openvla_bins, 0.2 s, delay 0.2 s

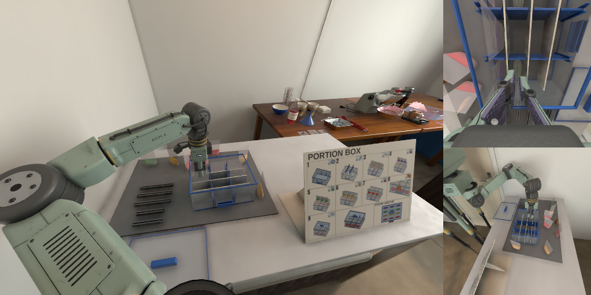R -85 100 598, -3 81 59, 18 59 -79, 8. Base. Camera 542, 0 -80 -60

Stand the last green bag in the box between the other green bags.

128 125 126 128 128 128 19 128 128 128
